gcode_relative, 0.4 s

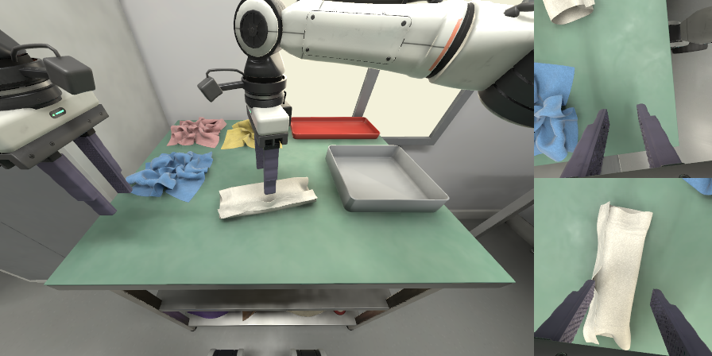R 456 4 83, 0 0 -100, 97 23 0, 76. L 359 269 118, 0 0 -100, -100 0 0, 38. Base. Head 0 43. Camera 153 0 356, 73 0 -68, 0 -100 0

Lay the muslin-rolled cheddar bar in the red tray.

T1 G91 G1 X2.7 Y0.6 Z-2.2 A0.0 B0.0 C0.0 S99.7
T2 G91 G1 X0.3 Y0.3 Z-0.2
